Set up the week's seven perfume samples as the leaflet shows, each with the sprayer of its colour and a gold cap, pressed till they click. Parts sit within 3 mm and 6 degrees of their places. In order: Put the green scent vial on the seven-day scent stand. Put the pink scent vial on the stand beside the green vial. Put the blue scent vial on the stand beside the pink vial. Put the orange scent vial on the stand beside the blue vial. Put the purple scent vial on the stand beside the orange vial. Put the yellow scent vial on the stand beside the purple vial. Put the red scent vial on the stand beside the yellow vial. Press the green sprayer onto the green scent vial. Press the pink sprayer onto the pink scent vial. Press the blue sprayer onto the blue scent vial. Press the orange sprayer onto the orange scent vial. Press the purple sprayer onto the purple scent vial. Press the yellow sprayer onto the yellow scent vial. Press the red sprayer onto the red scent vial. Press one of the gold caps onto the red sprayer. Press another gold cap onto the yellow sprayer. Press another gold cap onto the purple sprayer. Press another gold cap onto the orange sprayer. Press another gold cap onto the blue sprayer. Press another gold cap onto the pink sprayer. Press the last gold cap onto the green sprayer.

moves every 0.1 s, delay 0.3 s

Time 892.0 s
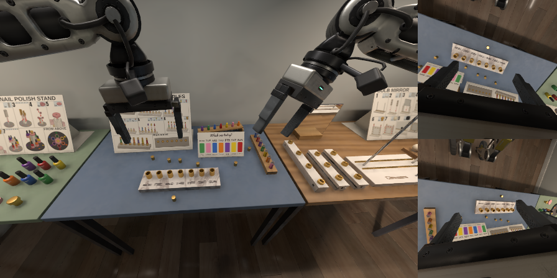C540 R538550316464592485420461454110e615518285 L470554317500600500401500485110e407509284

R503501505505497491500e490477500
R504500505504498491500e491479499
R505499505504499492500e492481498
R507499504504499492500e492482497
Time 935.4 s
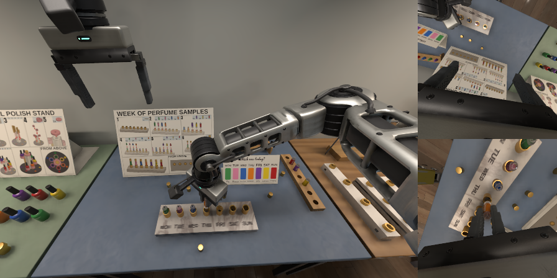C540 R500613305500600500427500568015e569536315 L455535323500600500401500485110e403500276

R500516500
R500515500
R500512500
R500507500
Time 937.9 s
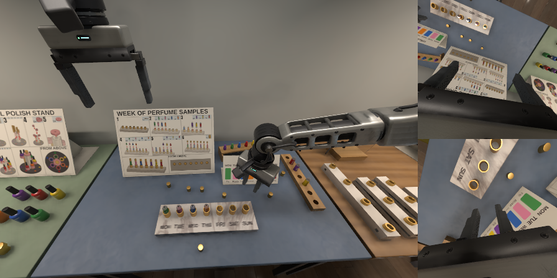C540 R544611321500600500426500567032e609531294 L455535323500600500401500485110e403500276

R551504520
R550504522
R549504523
R548505526
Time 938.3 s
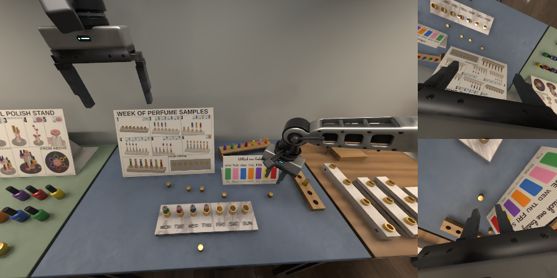C540 R567613329500600500426500567032e618532283 L455535323500600500401500485110e403500276

R545505529
R539505529e495500510
R532505527e491500513
R523506523
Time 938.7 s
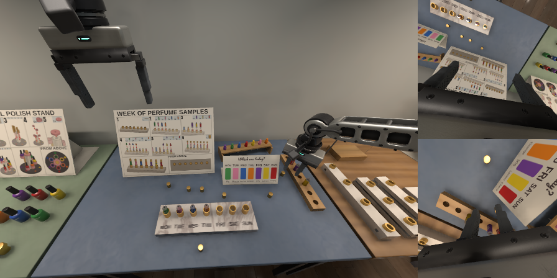C540 R589615340500600499426500567032e620534281 L455535323500600500401500485110e403500276

R515508517
R508507510
R503503504501501500500
hold
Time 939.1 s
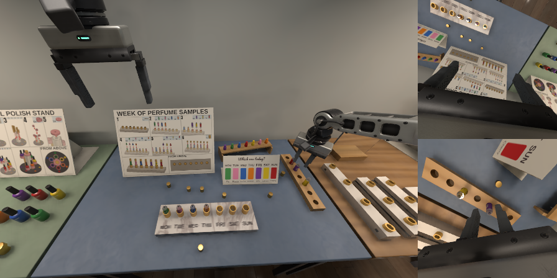C540 R601617350500600499426500567032e616535286 L455535323500600500401500485110e403500276

hold
hold
R500510500
R500519500
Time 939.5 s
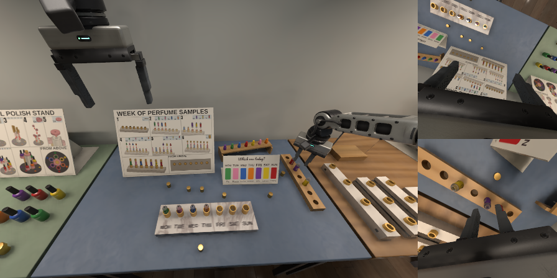C540 R603619352500600500427500568032e616535287 L455535323500600500401500485110e403500276

R499520500
R499515500
R500510500
R500506500
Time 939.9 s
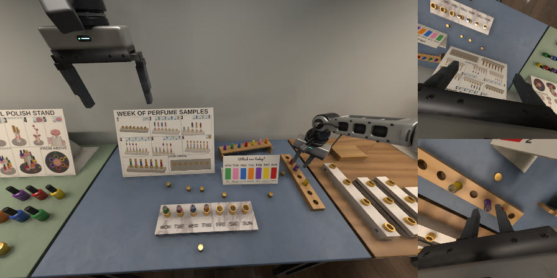C540 R603624352500600500427500568032e614538288 L455535323500600500401500485110e403500276

hold
hold
hold
R500500500500500500468
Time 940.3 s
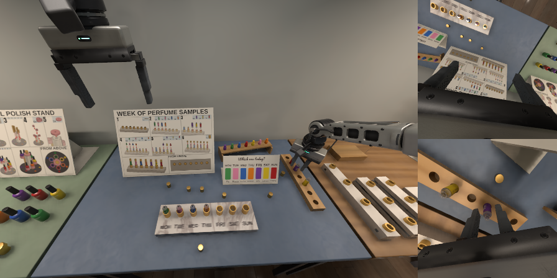C540 R603628352500600500427500568032e614539289 L455535323500600500401500485110e403500276

hold
hold
hold
R500492500
R500478500
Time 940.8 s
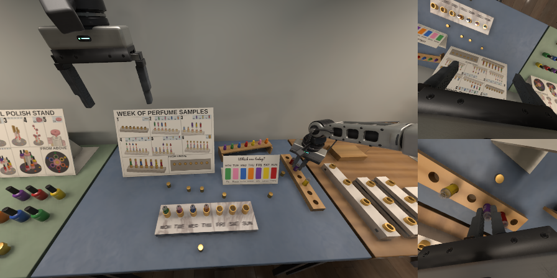C540 R603628352500600500427500568014e614539289 L455535323500600500401500485110e403500276

R495471497
R487473489
R476480481
R466487475
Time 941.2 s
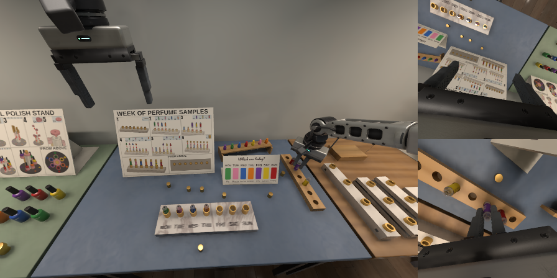C540 R602622352500600501427499568015e616536287 L455535323500600500401500485110e403500276

R459492472e504493493 Le500501500
R456494471499500500500
R454494473
R453494475
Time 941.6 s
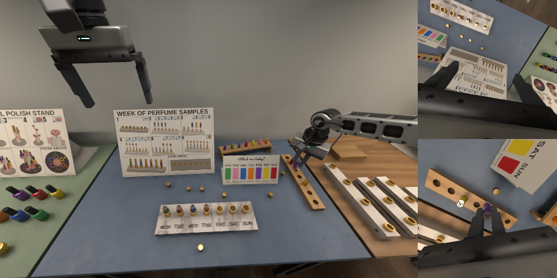C540 R590614343500600501427500568015e619532282 L455535323500600500401500485110e403500276

R453495476
R453496477
R453497478e483497521
R452497478e481496523
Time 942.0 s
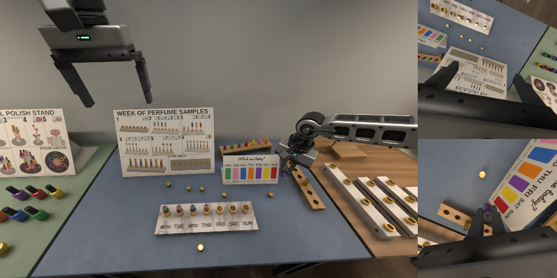C540 R570611332500600500426500568015e617531285 L455535323500600500401500485110e403500276

R452497479e475498526
R452497479e472498527
R452498478
R451498478
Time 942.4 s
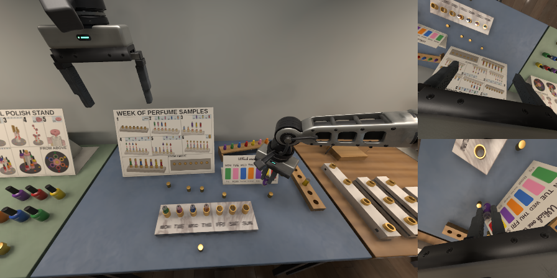C540 R549609322500600500426500568015e609530295 L455534323500600500401500485110e403499276

R453498479
R456496481
R463498483
R472502488e470500512
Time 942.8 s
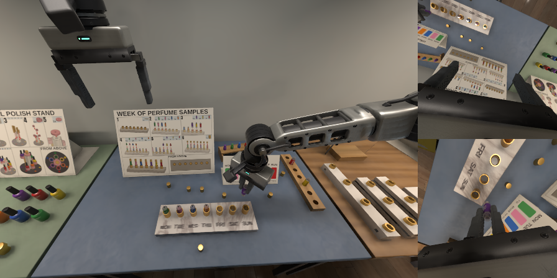C540 R527609312501600500426500568015e593531307 L455535323500600500401500485110e403500276

R483505493e481500507
R494505497e493504502
R499504499e500504501
hold
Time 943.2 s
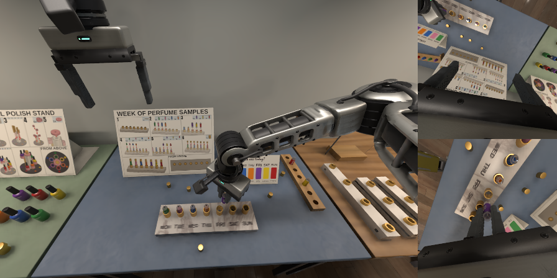C540 R512609306500600500426500568015e580532313 L455535323500600500401500485110e403500276

hold
hold
hold
R501507500
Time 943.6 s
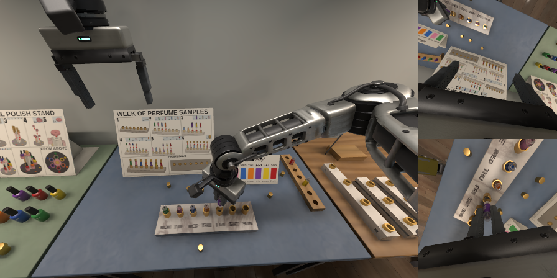C540 R511610306500600500427500568015e580533313 L455535323500600500401500485110e403500276

R501514500
R500515500
R500514500
R500516500
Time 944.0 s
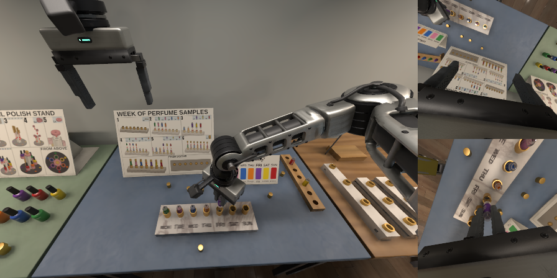C540 R512612306500600500426500568015e580535313 L455535323500600500401500485110e403500276

R500517500
R500515500
R500512500
R500506500
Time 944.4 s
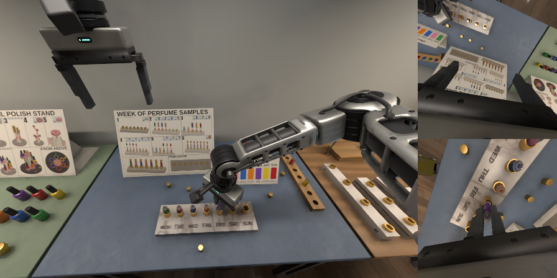C540 R512619305500600500426500568015e578539313 L455535323500600500401500485110e403500276

hold
R500501500
hold
R500501500500500500517
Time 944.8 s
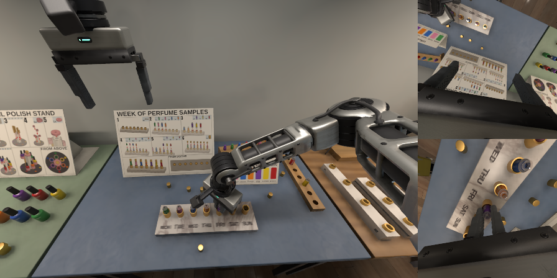C540 R512623306500600500426500568015e578541313 L455535323500600500401500485110e403500276

hold
hold
hold
R500498500
R500489500
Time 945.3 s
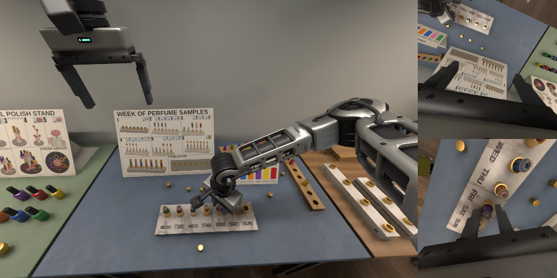C540 R512624306500600500426500568032e578541313 L455535323500600500401500485110e403500276

R501479501
R509473503
R519473505500501500500
R533484509
R545496513500501500500e542491479 Le501500500
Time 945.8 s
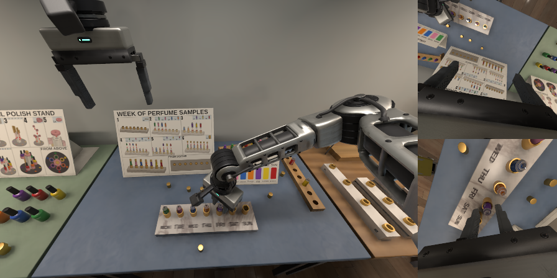C540 R512617306500600500426500568032e581536312 L455535323500600500401500485110e403500276

R550501515500502500500
R550501515
R550501515500501499500
R550502515500502499500
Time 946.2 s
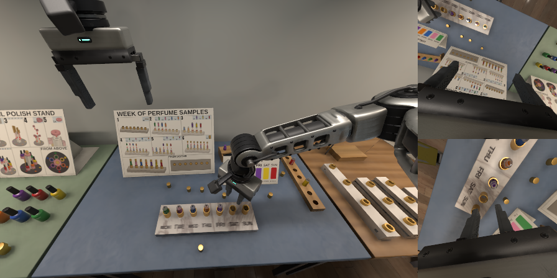C540 R528611310500600500428499569032e599531303 L455535323500600500401500485110e403500276

R551503515
R551503515500502499500
R550503514
R550503514500501500500
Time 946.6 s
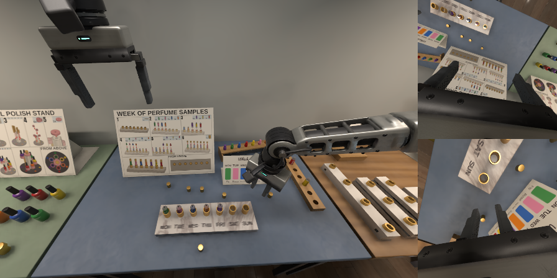C540 R551612317500600500429500571032e615532288 L455535323500600500401500485110e403500276

R550503514500502500500
R550503514
R549504515500501499500
R546505515
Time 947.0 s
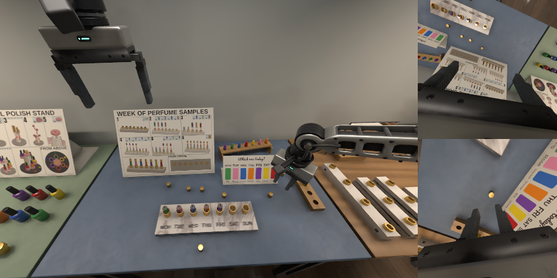C540 R573613323499600500431500572032e623533275 L455535323500600500401500485110e403500276

R540506514500501500500
R533507513
R523508511e498498504 Le500501500
R514508507
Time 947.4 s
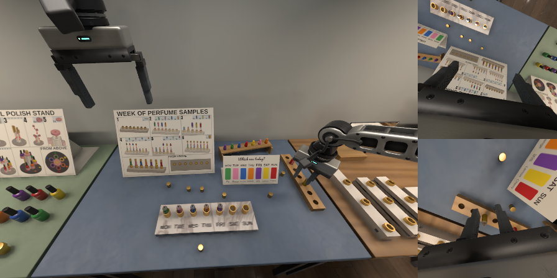C540 R594615329500600500432500574032e625534270 L455535323500600500401500485110e403500276

R507504504
hold
hold
hold
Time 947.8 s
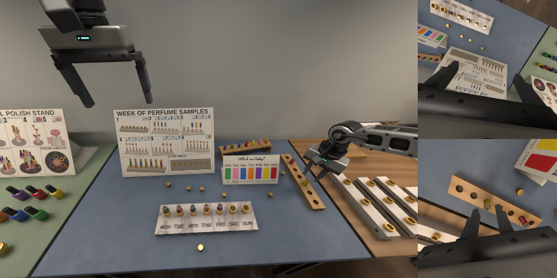C540 R603618333500600500433500574032e625533271 L455535323500600500401500485110e403500276

hold
R500510500
R500520500
R500520500
R500515500
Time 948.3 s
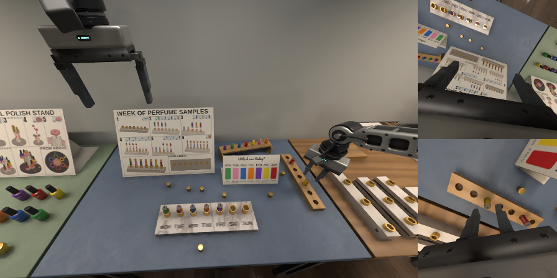C540 R603619333500600500433500574032e625534272 L455535323500600500401500485110e403500276

R500510500
R500506500
hold
hold
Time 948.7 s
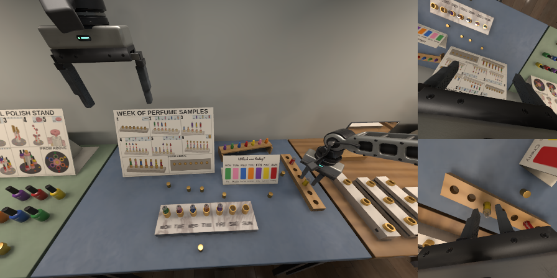C540 R603627333500600500433500574032e623535275 L455535323500600500401500485110e403500276

R500500500
hold
R500500500500500500468
hold
hold
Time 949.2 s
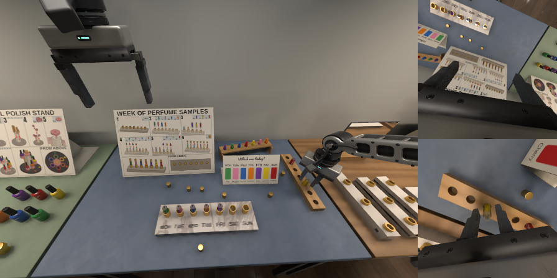C540 R603628333500600500433500574032e623535275 L455535323500600500401500485110e403500276

hold
R500498500
R500486500
R499473499
R491472497
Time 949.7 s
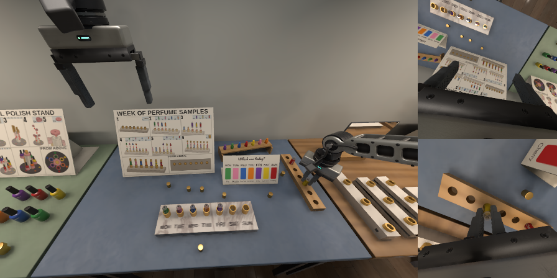C540 R603627333500600500433500574014e623535275 L455535323500600500401500485110e403500276

R480478493
R467486489
R458491486
R454494484
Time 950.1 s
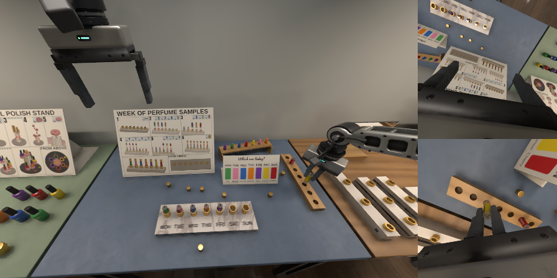C540 R599617332500600500433500574014e625534270 L455535323500600500401500485110e403500276

R453494484500500500500e493495514 Le500500500
R453494484e491494518
R453494484e489497521
R453495483e485497524
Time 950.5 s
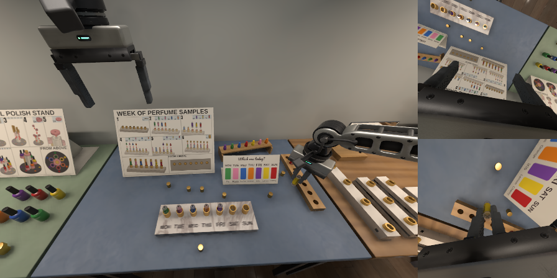C540 R579613325500600500433500574014e623532274 L455535323500600500401500485110e403500276

R453495483e482497527
R453495484e479496529
R454496484
R454496484
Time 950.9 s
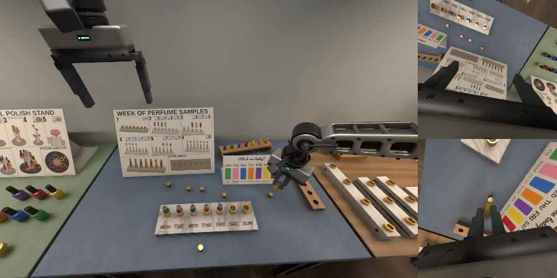C540 R558610318501600500433500574014e617531285 L455534323500600500401500485110e403499276

R454496484
R456495485
R460496486e465498525
R469499489e470497519
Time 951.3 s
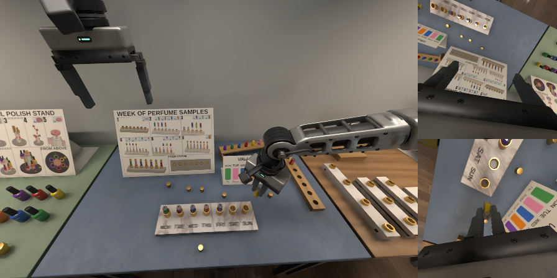C540 R538609311501600500433500574014e605531299 L455535323500600500401500485110e403500276

R479503493e480501512
R490505497
R497504499
R500502500
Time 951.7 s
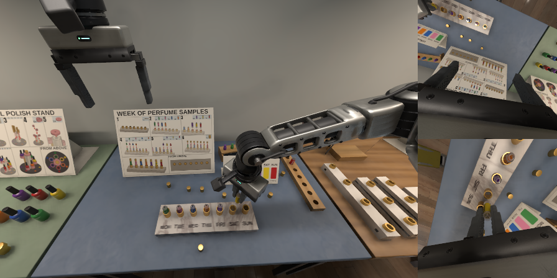C540 R524609306500600500433500574014e592530307 L455535323500600500401500485110e403500276

hold
hold
R501508500
R501515500
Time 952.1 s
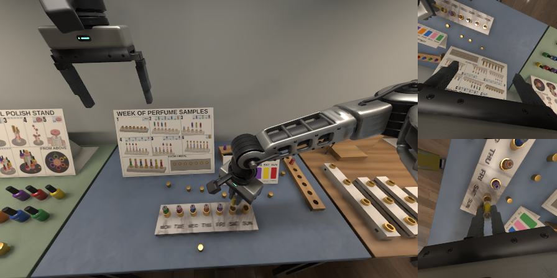C540 R523610306500600500433500574014e591531308 L455535323500600500401500485110e403500276

R500516500
R500514500
R500515500
R500516500
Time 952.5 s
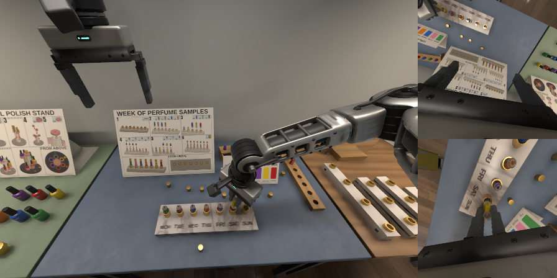C540 R523615306500600500433500574014e590534308 L455535323500600500401500485110e403500276

R500515500
R500512500
hold
R500502500
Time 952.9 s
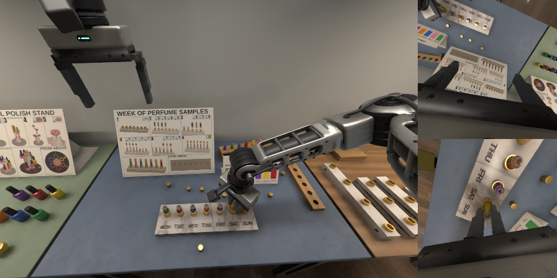C540 R523621306500600500433500574014e589538309 L455535323500600500401500485110e403500276

hold
hold
R500501500500500500517
hold
hold
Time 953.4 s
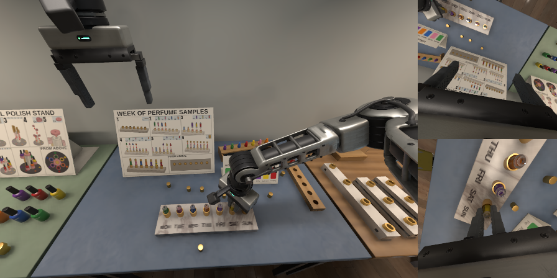C540 R523623306500600500433500574014e589538309 L455535323500600500401500485110e403500276

hold
R500494500
R500483500
R505475503
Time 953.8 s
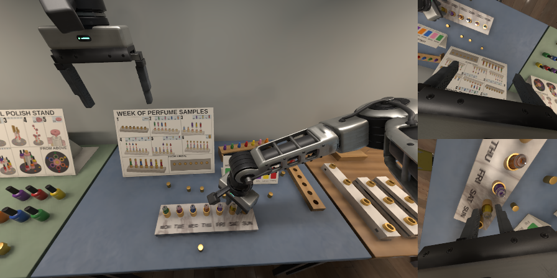C540 R523623306500600500433500574031e589539309 L455535323500600500401500485110e403500276

R514471507
R527477513
R539489519e536488476
R547499522
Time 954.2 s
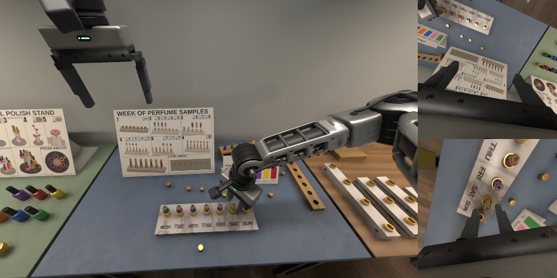C540 R526613307500600500433500574031e594533306 L455535323500600500401500485110e403500276

R549501523500501500500
R549501523
R549501523
R549501523
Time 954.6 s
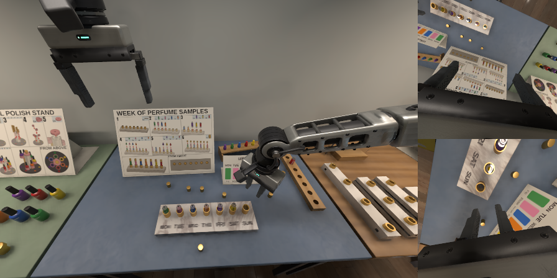C540 R545610316500600500433499574031e609530294 L455534323500600500401500485110e403499276

R549501523
R548501524e510500484
R547502526e506499490
R545504530e501499498
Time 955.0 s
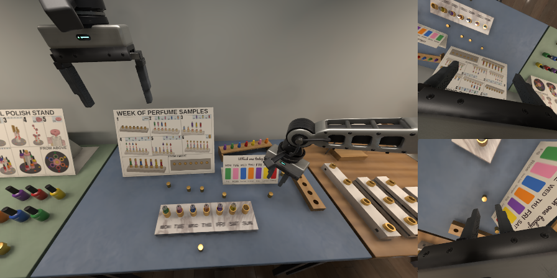C540 R567611326499600500433499575031e619531282 L455534323500600500401500485110e403499276

R542505534
R536505538500499499500
R532506540
R527507539
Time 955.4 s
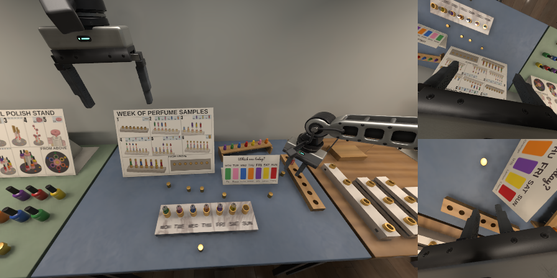C540 R587613340500600500433500575031e620531281 L455535323500600500401500485110e403500276

R521508535
R514508528
R509509519
R505508511
